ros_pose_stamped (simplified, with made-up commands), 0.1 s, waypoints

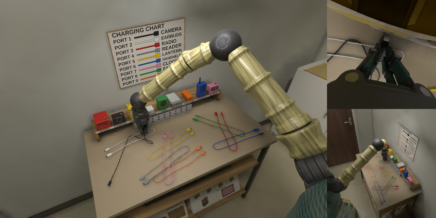R 788 -528 35, 4 -6 -100, -82 -57 0, 15. Base. Camera 477 211 852, 18 -74 -64, -98 -19 -5
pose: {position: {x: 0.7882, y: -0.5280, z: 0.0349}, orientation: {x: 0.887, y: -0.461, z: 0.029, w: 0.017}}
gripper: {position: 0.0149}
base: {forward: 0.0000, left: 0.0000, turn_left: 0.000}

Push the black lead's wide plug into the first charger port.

pose: {position: {x: 0.7939, y: -0.5376, z: 0.0345}, orientation: {x: 0.886, y: -0.461, z: 0.039, w: 0.022}}
gripper: {position: 0.0000}
